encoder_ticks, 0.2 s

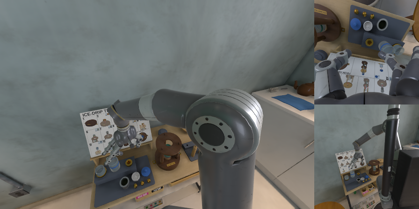R joints -22 16 32 107 -28 70 -89, 376 372 230, -1 1 -100, -60 80 2, 79, tips 0 -57 176, 30 124 157, 0 45 178, -30 125 157. Torso joints 645. Base. Camera 27 167 810, 81 9 -58, 12 -99 0
1803,2230,2412,3268,1731,2840,1036,79,0,-57,176,30,124,157,0,45,178,-30,125,157,645,0,0,2048

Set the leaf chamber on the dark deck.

1752,2276,2433,3223,1698,2850,1035,66,0,-46,176,30,125,157,0,43,178,-30,124,157,645,0,0,2048
